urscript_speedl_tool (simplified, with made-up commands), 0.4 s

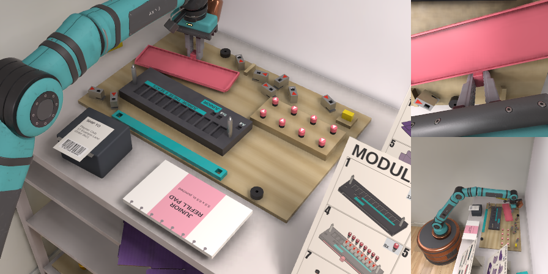R -35 966 1265, 0 100 0, -90 0 44, 16. Camera 1820, -1 71 70, 100 1 0

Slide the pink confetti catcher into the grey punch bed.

speedl(in_tool([0.024, -0.071, -0.102, 0.00, 0.00, 0.15]), a=5)
rq_move(234)
